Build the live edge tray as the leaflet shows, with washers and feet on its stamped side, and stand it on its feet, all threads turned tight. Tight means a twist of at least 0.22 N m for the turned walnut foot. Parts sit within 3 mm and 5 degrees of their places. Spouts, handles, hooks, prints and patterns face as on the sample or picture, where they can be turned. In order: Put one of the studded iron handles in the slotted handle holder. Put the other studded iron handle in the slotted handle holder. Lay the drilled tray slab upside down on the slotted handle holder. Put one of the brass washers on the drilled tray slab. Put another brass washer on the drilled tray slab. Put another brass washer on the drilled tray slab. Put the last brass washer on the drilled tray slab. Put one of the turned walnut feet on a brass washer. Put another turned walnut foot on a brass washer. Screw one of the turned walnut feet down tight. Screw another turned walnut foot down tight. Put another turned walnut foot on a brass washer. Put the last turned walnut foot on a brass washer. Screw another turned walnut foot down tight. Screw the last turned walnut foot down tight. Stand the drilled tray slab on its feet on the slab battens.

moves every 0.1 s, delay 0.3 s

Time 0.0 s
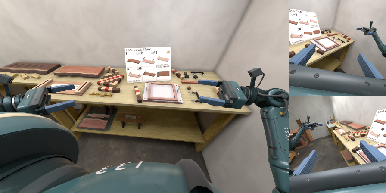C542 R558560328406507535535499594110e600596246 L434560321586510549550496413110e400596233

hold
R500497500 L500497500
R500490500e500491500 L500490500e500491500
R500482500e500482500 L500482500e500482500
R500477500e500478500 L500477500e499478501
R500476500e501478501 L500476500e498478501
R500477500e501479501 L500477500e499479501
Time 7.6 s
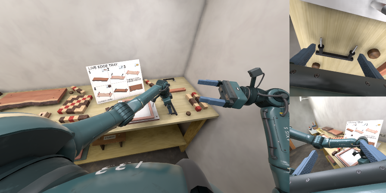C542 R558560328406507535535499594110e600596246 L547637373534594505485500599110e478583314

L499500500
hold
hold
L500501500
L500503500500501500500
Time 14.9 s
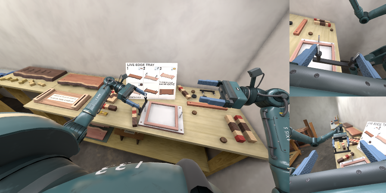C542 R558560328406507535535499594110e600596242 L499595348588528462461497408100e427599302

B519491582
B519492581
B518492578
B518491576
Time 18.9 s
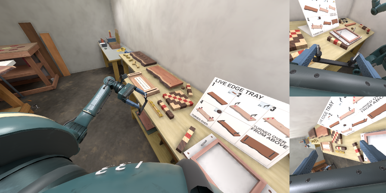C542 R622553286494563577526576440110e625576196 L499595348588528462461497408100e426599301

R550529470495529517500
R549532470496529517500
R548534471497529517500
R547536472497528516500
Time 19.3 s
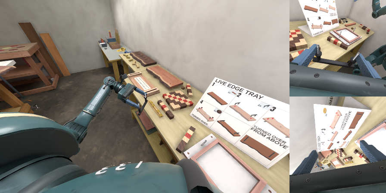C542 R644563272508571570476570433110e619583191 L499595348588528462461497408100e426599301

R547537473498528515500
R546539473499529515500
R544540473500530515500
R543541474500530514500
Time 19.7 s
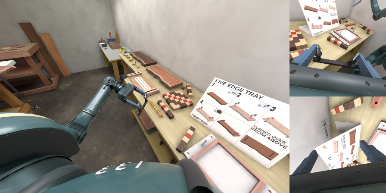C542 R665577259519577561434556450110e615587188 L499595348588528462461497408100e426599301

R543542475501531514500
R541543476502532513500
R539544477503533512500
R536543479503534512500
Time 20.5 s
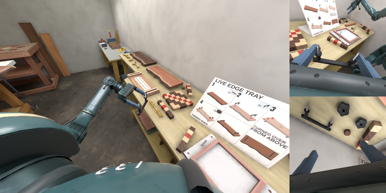C542 R702610237535585540409521535110e615589192 L499595348588528462461497408100e426599301

R511527493505528506500
R506521496504520504500
R504512498503513502500
R502506499501506501500
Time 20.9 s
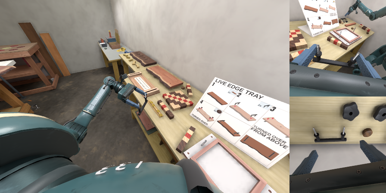C542 R712624231542586529437505578110e617589200 L499595348588528462461497408100e426599301

R500503500
hold
hold
hold
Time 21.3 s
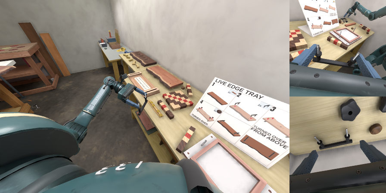C542 R714628230544587525451500587110e616590203 L499595348588528462461497408100e426599301

R501504499
R503508498
R506513497
R507517495
R506515496
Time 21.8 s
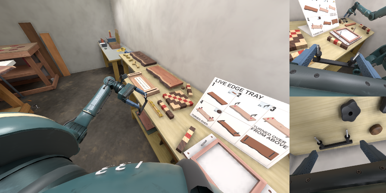C542 R714629230543587525451500587110e616590203 L499595348588528462461497408100e426599301

R504509497
R502504498
hold
hold
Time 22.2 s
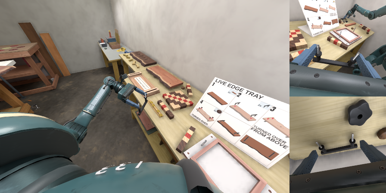C542 R717635228543587525450500587110e618588204 L499595348588528462461497408100e426599301

R500501500
R500503500
R500506500
R500508500
R500509500
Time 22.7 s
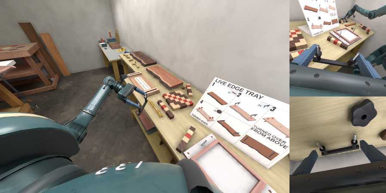C542 R717636228544587525451500587110e619588204 L499595348588528462461497408100e426599301

R500508500
R499507500
R500505500
hold
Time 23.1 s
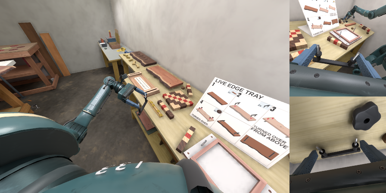C542 R717640228544587525451500587110e619587205 L499595348588528462461497408100e426599301

hold
hold
hold
R500500500500500500482
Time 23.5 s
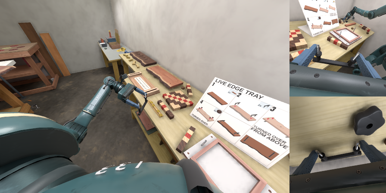C542 R717642228543587525451500587110e619587205 L499595348588528462461497408100e426599301

hold
hold
hold
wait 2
R500495500
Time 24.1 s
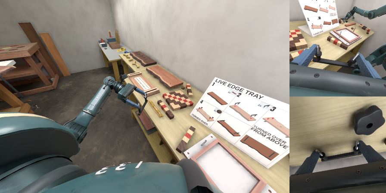C542 R717642228543587525451500587101e619587205 L499595348588528462461497408100e426599301

R500490500500499500500
R499482500501496499500
R496476500502492498500
R489474500502485497500e493507487
R482474500503478495500e489510484
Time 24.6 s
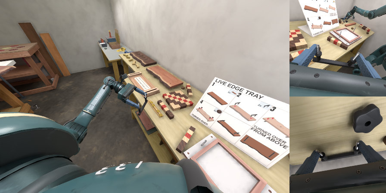C542 R717640228543587525450500587100e619587205 L499595348588528462461497408100e426599301

R472475499504471493500e483514478
R462475498504466490500
R453475498503465487500
R447474499503465486500
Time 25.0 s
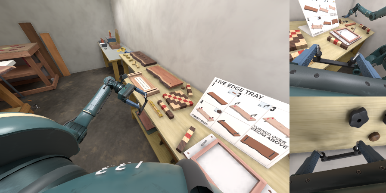C542 R712629228540584537432501573100e615590199 L499595348588528462461497408100e426599301

R443475500503466484500
R443476502503467483500e468516483
R442477506502467481500e469514487
R442478509502467480500e471511488
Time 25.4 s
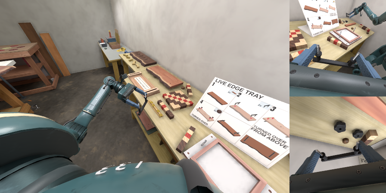C542 R693618227530575558406515530100e604598187 L499595348588528462461497408100e426599301

R443480512502467480500e474509490
R444481516502467479500e476507493
R447483520502468479500e479504490
R448485523503468478500e482498483
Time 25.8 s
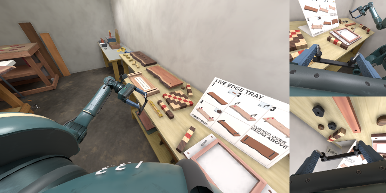C542 R667608230518567572411542483100e590604180 L499595348588528462461497408100e426599301

R450487525504468478500
R452489528504468478500
R454491531504469479500
R454491532505469479500
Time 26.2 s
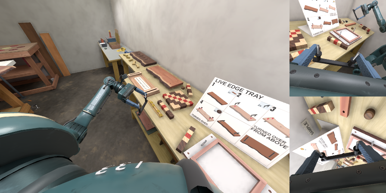C542 R644600238503563578447567448100e581605175 L499595348588528462461497408100e426599300

R455492534506468479500
R457494535507468479500
R459495536509469479500e511504515
R459495537510469480500e514504519
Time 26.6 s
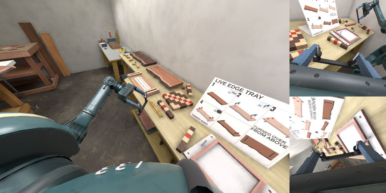C542 R623596251486561578500579439100e578606174 L499595348588528462461497408100e426599301

R461496536510468481500e518502520
R462497535511468482500
R463498535513469483500
R464499534515469484500
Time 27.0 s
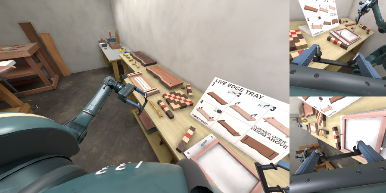C542 R604594266468560574551576461100e583607180 L499595348588528462461497408100e426599301

R466499532516469485500
R468500530517469486500e513501534
R471500527519469488500e508502534
R473501524520469490500e505502532
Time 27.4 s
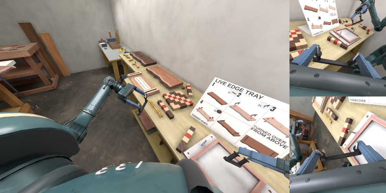C542 R587594281450558565579561507100e591607190 L499595348588528462461497408100e426599301

R477501520522471491500e503502529
R481501516523472492500e500502525
R485501511522475493500
R489501507519479495500
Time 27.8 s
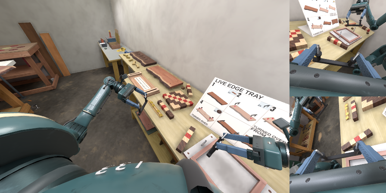C542 R574594293433553552573536558100e596608205 L499595348588528462461497408100e426599301

R494501504514485497500
R497501503508491499500
R498500501504496500500
hold
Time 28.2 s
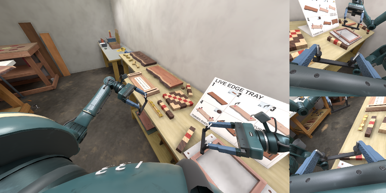C542 R567595298420546539546505588100e596608214 L499595348588528462461497408100e426599301

R500500500
hold
hold
B500501499
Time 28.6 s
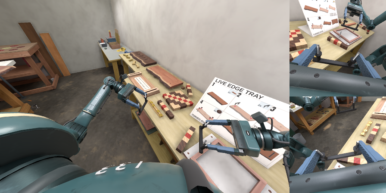C542 R566595299418544536539497592100e596608216 L499595348588528462461497408100e426599301

B501503498
B502505497
B502507497
B502508495
B503510494
B504512493
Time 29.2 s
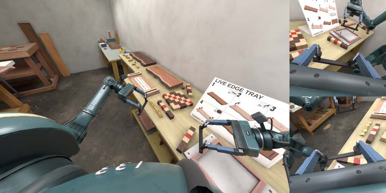C542 R566595299418544536539497592100e596608216 L499595348588528462461497408100e426599301

B505515492
B505516491
B506518489
B506520488
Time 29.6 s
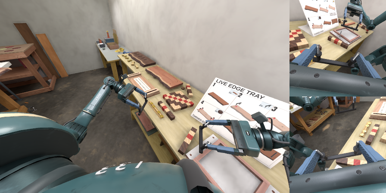C542 R566595299418544536539497592100e596608216 L499595348588528462461497408100e426599301

B507521488
B507523487
B508524486
B509526485
